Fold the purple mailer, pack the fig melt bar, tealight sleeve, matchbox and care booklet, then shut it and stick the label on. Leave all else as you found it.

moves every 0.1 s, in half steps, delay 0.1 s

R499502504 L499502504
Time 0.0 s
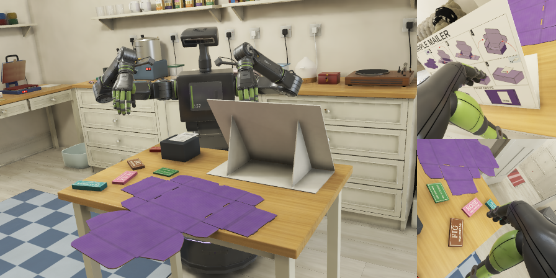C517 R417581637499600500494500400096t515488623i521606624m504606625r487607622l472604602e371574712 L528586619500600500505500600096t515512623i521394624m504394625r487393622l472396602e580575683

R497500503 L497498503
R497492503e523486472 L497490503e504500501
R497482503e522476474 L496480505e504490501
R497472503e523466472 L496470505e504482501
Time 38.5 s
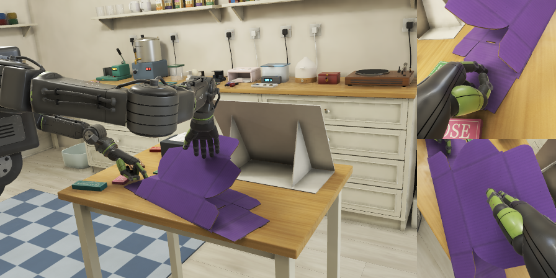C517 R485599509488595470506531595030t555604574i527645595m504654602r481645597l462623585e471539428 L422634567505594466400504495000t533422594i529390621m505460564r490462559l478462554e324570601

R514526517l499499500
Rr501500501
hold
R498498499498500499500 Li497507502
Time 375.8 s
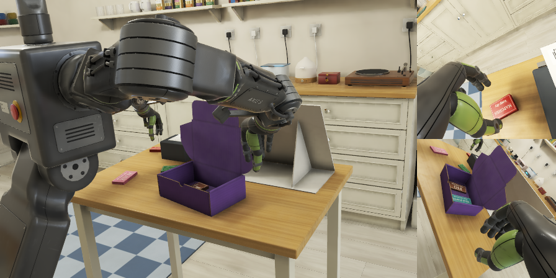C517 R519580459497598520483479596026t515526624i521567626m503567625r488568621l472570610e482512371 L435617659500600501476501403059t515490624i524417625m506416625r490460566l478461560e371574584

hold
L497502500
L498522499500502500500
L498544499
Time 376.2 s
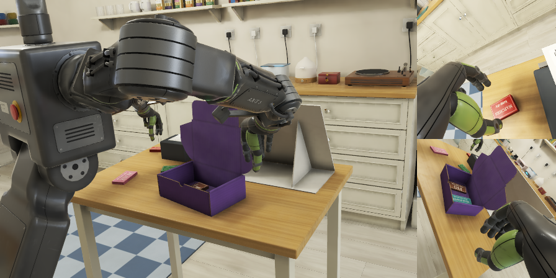C517 R518580458497598520483479596026t515526624i521567626m503567625r488568621l472570610e482512371 L434617659500600502476502403059t515490624i524417625m506416625r490460566l478461560e371575584

L498550499
L500544500501502498500
L497538500
L497532500500500500500
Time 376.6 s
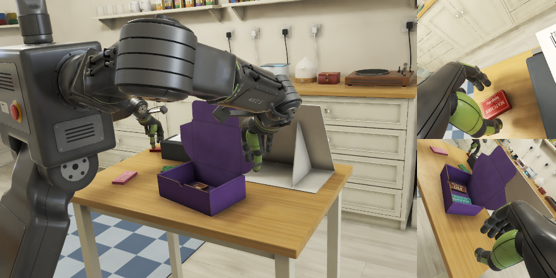C517 R518580459497598520483479596026t515526624i521567626m503567625r488568621l472570610e483512371 L435627659500600502475502403059t515490624i524417625m506416625r490460566l478461560e373577582

L498518499
L500504500
L498502499
Lt501494500i500505500m500505500
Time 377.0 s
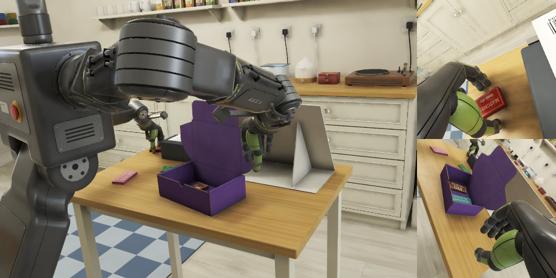C517 R518580458497598520483479596026t515526624i521567626m503567625r488568621l472570610e483512371 L434632660500600502475502403059t515490624i524417625m506416625r490460566l478461560e374578581

hold
Li500505500m500505500
Lt500495500i500505500m500505500
Lt500495500i500505500m500505500
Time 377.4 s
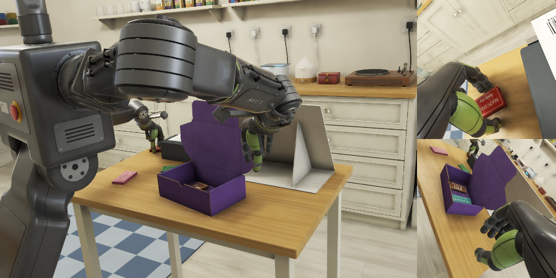C517 R518580458497598520483479596026t515526624i521567626m503567625r488568621l472570610e483512371 L435632659500600502475502403052t515488624i524421625m506421625r490460566l478461560e374578581

Li500505500m500505500
Lt501495500i500505500m500505500
Lt501495500i500505500m500505500
Lt501495500i500505500m500505500
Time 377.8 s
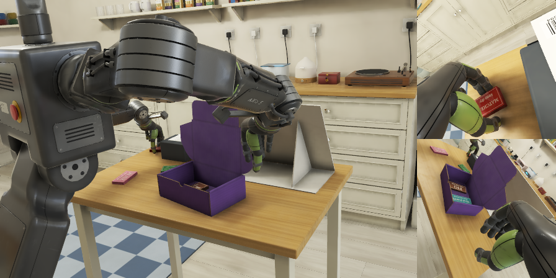C517 R518580458497598520483479596026t515526624i521567626m503567625r488568621l472570610e483512371 L435632659500600502475502403044t514486624i524428625m506427625r490460566l478461560e374578581

Lt501500500i500505500m500505500
Li500505500m500505500
Li500505500m500505500
Li500505500m500505500
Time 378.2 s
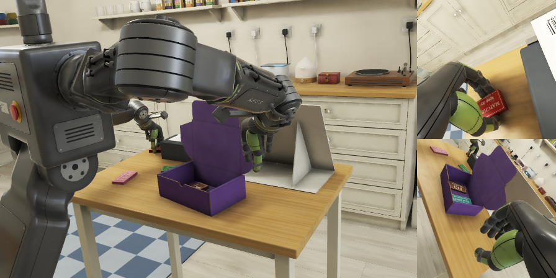C517 R518580458497598520483479596026t515526624i521567626m503567625r488568621l472570610e483512371 L435632659500600502475502403037t515485624i524434625m506433625r490460566l478461560e374578581

Li500503500m500502500
Lt500493499i500502499m500501499
Lt501487499i499503499m500503499r500500497l501500498
Lt501483498i499505498m500505498
Lr500500497l501500497
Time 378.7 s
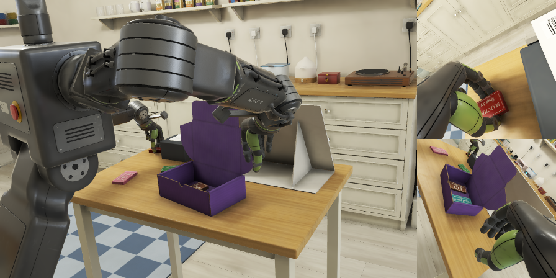C517 R518580458497598520483479596026t515526624i521567626m503567625r488568621l472570610e483512371 L435632659500600502475502403033t515484624i524436626m506436625r490460564l479461559e374578581

Lt501484498i499508498m500507498r500500497l501500497
hold
Lr500500497l500500498
L497500500m499507497r500500497l500500498
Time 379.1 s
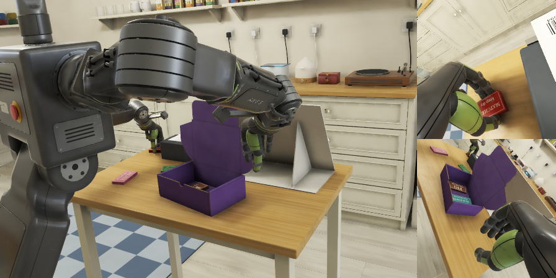C517 R518580458497598520483479596026t515526624i521567626m503567625r488568621l472570610e483512371 L435632659500600502475502403032t515484624i524437626m507436626r490460561l479461555e374578581

L497490500
L496476499r500499497l500499498
L495456496500502500500
L493446486500506500500
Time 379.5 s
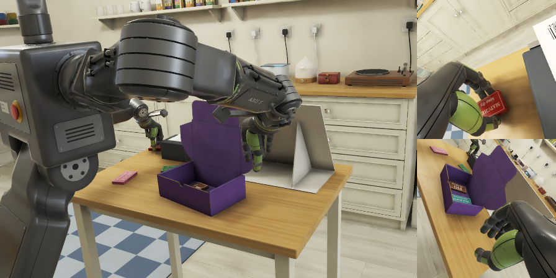C517 R519580459497598520483479596026t515526624i521567626m503567625r488568621l472570610e483512371 L434629659500600502475502403032t515484624i524437626m506436625r490459558l479460553e373577581

L485448462500516500500r499499499l500499499
L479458435500528500500
L476466420499534502500
L477470415499538502500r500498499l500499499
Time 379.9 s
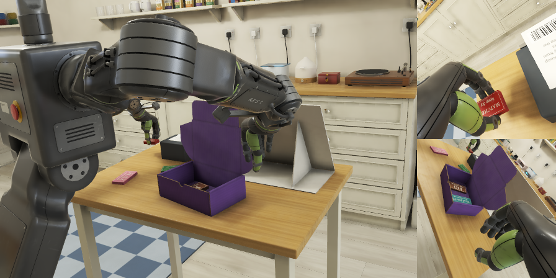C517 R518580458497598520483479596026t515526624i521567626m503567625r488568621l472570610e482512371 L432619649500600502460502408032t515484624i524437626m506436625r490458557l478459552e362577581

L486472415500538500500
L492476413500538500500
L499478411499538502500e446478496
L505478413499540502500
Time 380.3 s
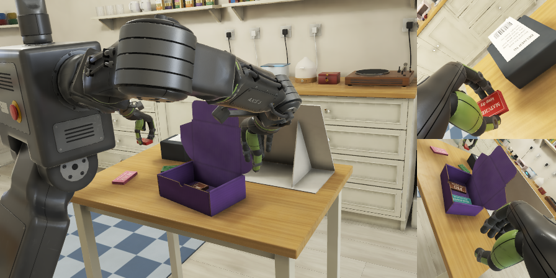C517 R518580458497598520483479596026t515526624i521567626m503567625r488568621l472570610e483512371 L429613631500600503437502423032t515484624i524437626m506436625r490457556l478458551e347575578

L511480412499540502500
L517484412500538500500
L521486413498538499500
L524486416497538500500
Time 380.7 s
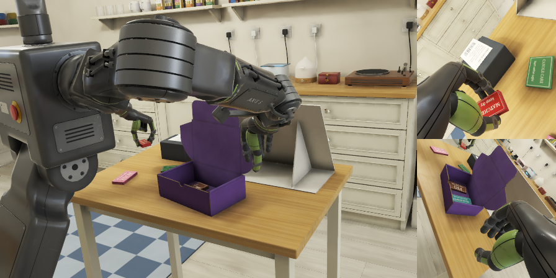C517 R518580458497598520483479596026t515526624i521567626m503567625r488568621l472570610e483512371 L432609612500600503417502444032t515484624i524437626m506436625r490457556l478458551e339572578

L528488417499538502500
L534490416500538500500
L538490417498538499500
L541492417498538499500
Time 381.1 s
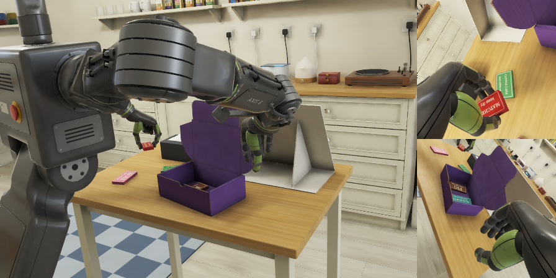C517 R518580458497598520483479596026t515526624i521567626m503567625r488568621l472570610e483512371 L439607593500600503404501470032t515484624i524437626m506436625r490457556l478458551e340572578

L545492418500536500500
L548494418500536500500
L550496419498538499500
L553498419498538499500
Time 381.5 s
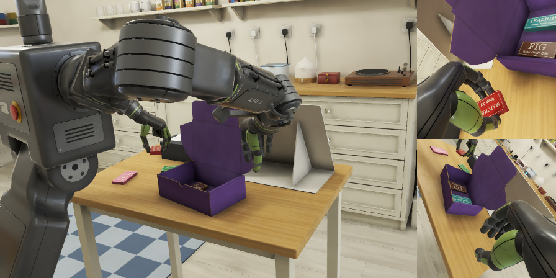C517 R518580458497598520483479596026t515526624i521567626m503567625r488568621l472570610e483512371 L449606575501600502400501498032t515484624i524437626m506436625r490457556l478458551e350576579

L557498420500538500500
L560498422500538500500
L563500422498538499500
L564502423498536499500
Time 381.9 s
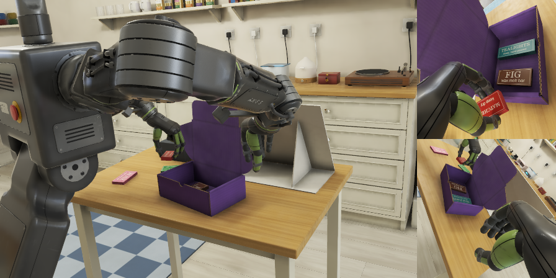C517 R519580458497598520483479596026t515526624i521567626m503567625r488568621l472570610e483512371 L462606557502600502404501527032t515484624i524437626m506436625r490457556l478458551e366581578

L566502425500536500500
L569504427499538502500
L569504430497538500500
L569504430498536499500
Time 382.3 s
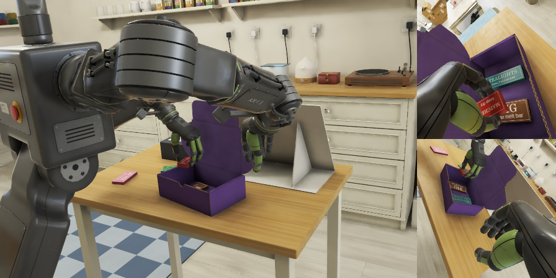C517 R519580458497598520483479596026t515526624i521567626m503567625r488568621l472570610e483512371 L477607541501600500415500553032t515484624i524437626m506436625r490457556l478458551e387583575

L561504439498530499500
L548504452498526499500
L526500475498514499500
hold
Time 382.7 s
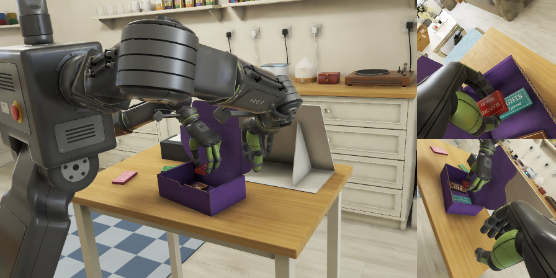C517 R519580458497598520483479596026t515526624i521567626m503567625r488568621l472570610e483512371 L490608529501600499429501571032t515484624i524437626m506436625r490457556l478458551e404580569

hold
L494498500
L498502499
L505520494500502500500
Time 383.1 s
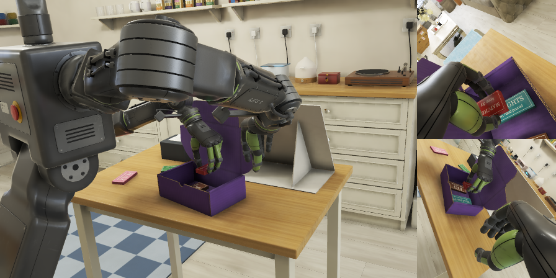C517 R518580458497598520483479596026t515526624i521567626m503567625r488568621l472570610e482512371 L490608529501600499429502570032t515484624i524437626m506436625r490457556l478458551e405580568

L508540491500504500500
L505556494
L501560498
L498552499
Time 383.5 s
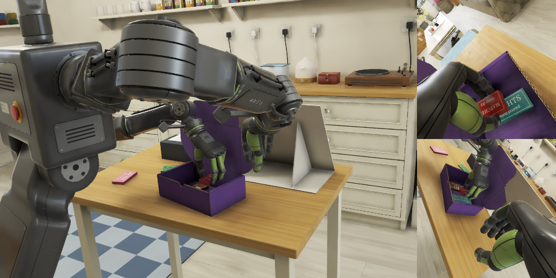C517 R519580458497598520483479596026t515526624i521567626m503567625r488568621l472570610e482512371 L492618527501600499430502572032t515484624i524437626m506436625r490457556l478458551e406582566

L497538500
L497526500
L498518499t501488498i499506498m500505498
L498510499t500496500i500502500m500502500
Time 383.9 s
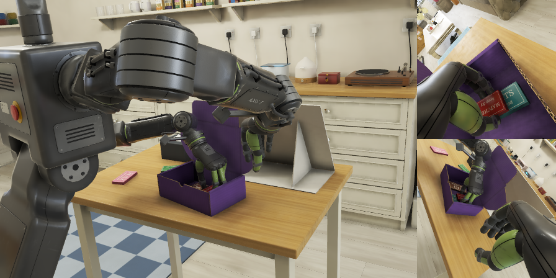C517 R519580458497598520483479596026t515526624i521567626m503567625r488568621l472570610e482512371 L492626527501600499430502572032t515484624i524437626m506436625r490457556l478458551e404585563

Lt500501500i500499500m500499500
Lt500503500i500496500m500496500
Lt500504500i500495500m500495500
Lt500508500i500483500m500485500r500502504l501502504
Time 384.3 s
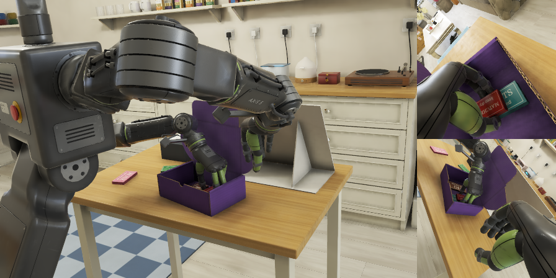C517 R519580458497598520483479596026t515526624i521567626m503567625r488568621l472570610e483512371 L492627527501600499430502572037t515487624i524434626m506434625r490457556l478458551e404585563

Lt500503500i500487500m500488500r500501503l500501503
Lt501497500r500502507l501502506
Lt501494500i500499500r500501504l500501503
L497496500r500500504l500500503
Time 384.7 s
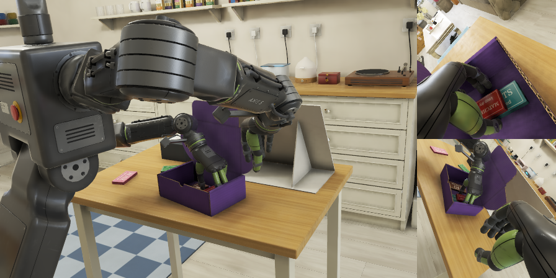C517 R519580458497598520483479596026t515526624i521567626m503567625r488568621l472570610e483512371 L492627527501600499430502572053t515489625i524421626m506421625r490459561l478460556e404585563

L497492500r500500502l500500502
L497478500t500499500r500500502
L497464500r500500502
L497446500r500500502l501500501
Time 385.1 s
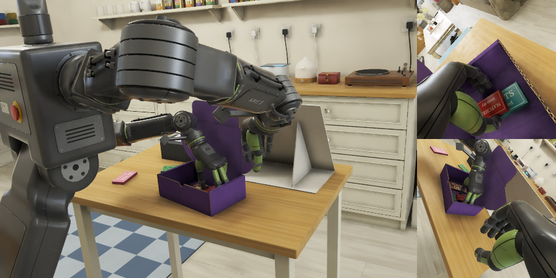C517 R519580458497598520483479596026t515526624i521567626m503567625r488568621l472570610e483512371 L492624527501600499430502572050t515486625i524421626m506421625r490459564l478461558e404585563

L496434502r500501501l501500501
L496434502
L496440502
L497462500
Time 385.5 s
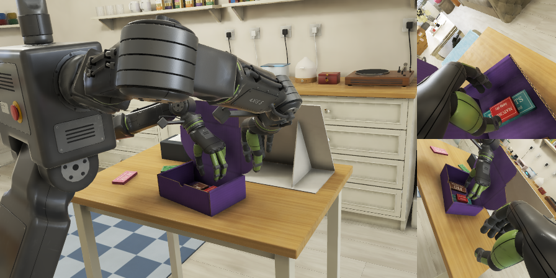C517 R519580458497598520483479596026t515526624i521567626m503567625r488568621l472570610e483512371 L492611527501600499430502572050t515486624i524421626m506421625r490460566l479461559e406581566

hold
hold
hold
L479494519500494500500t500502500i500498500m500498500
L461492537500486500500t500504500i500496500m500496500
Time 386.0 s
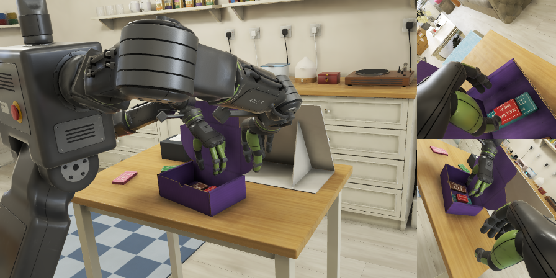C517 R519580458497598520483479596026t515526624i521567626m503567625r488568621l472570610e483512371 L492608527501600499430502572050t515486624i524421626m506421625r490460566l479461559e407580567

L448490550501480498500
L444490555501478498500t500505500i500495500m500495500
L440490556500480500500
L441490555499482502500t500505500i500495500m500495500e434504520
